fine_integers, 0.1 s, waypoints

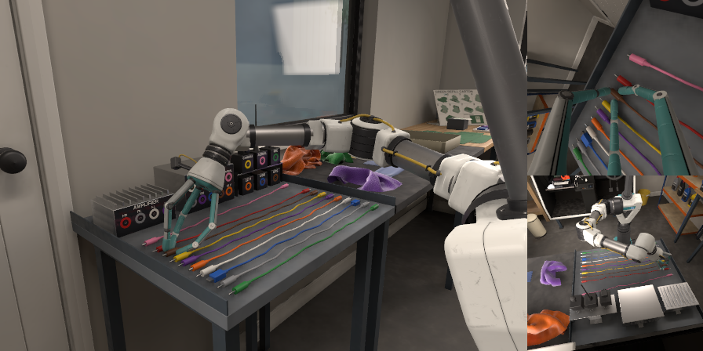R 687 133 14, 0 60 -80, 1 -80 -60, 19, tips 0 -17 200, 14 6 199, -14 6 199. Base. Camera 87 523 357, 64 -72 -26, -75 -66 0
68666,13251,1426,-25033,-189,2,1869,0,-1691,19956,1395,603,19888,-1393,591,19885,0,0,0

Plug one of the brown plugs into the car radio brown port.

68612,13303,1018,-25157,-293,81,1978,0,-1444,19955,1234,735,19985,-1244,745,19986,-4,30,0
